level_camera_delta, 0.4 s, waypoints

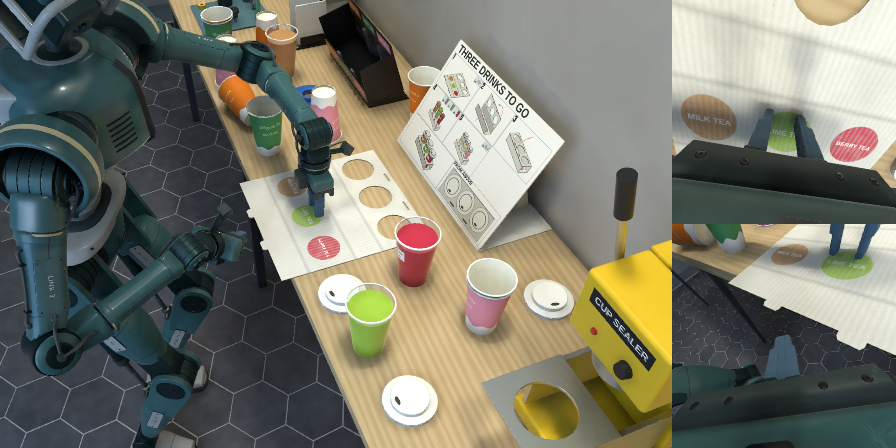R -221 1088 1040, 35 57 74, 91 -1 -42, 0. L -49 1062 1109, -1 100 -1, 36 -1 -93, 30. Base. Camera 1927, 0 71 70, 100 0 0

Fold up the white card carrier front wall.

R511503504500501500501 L492515499499501504501 B500500500
